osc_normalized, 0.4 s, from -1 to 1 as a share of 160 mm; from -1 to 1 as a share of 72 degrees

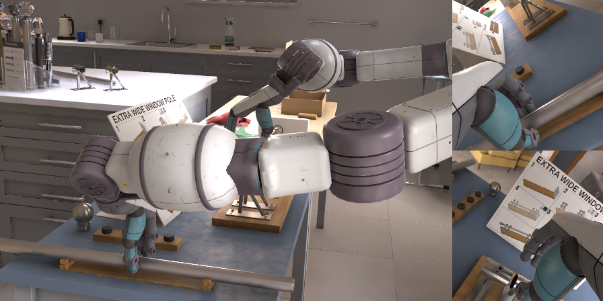R 687 18 170, -1 0 -100, 100 0 -1, 36, tips 21 30 153, 34 86 155, 9 87 154. L 828 401 24, 0 0 -100, -1 100 0, 24, tips 21 -35 153, 33 -79 154, 9 -79 155. Base. Camera 423 1382 533, 22 -94 -26, -97 -24 3

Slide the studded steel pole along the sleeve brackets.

[0.000, 0.000, 0.000, 0.000, 0.000, 0.000, 0.40, 0.000, 0.000, 0.000, 0.000, 0.000, 0.000, 0.000, 0.000, 0.000, 0.000, -0.004, 0.029, 0.000, 0.000, 0.000, 0.89, 0.012, -0.074, -0.027, -0.004, 0.044, -0.013, -0.006, 0.039, -0.016, 0.000, 0.000, 0.000]
